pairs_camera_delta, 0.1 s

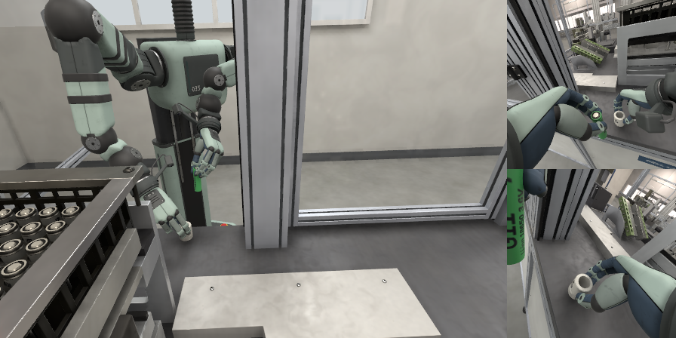R -173 143 636, 30 77 56, 58 32 -75, 23, tips 13 21 104, 20 59 105, 6 55 104, -8 36 47. L -140 6 668, -41 91 -2, -68 -29 67, 11, tips 14 -24 105, 20 -47 105, 5 -48 106, -8 -37 47. Camera 444, -2 -89 -45

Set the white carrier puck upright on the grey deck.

R: position x=+0 y=+4 z=+1 grip=-15 thumb thumb_x=+2 thumb_y=+11 thumb_z=-3 index index_x=-1 index_y=-9 index_z=-2 middle middle_x=+0 middle_y=-3 middle_z=-1 ring ring_x=+0 ring_y=+0 ring_z=+0 | L: position x=+0 y=+0 z=+0 grip=-11 thumb thumb_x=+1 thumb_y=-11 thumb_z=-3 index index_x=-1 index_y=+5 index_z=-2 middle middle_x=+0 middle_y=+6 middle_z=-2 ring ring_x=+0 ring_y=+0 ring_z=+0
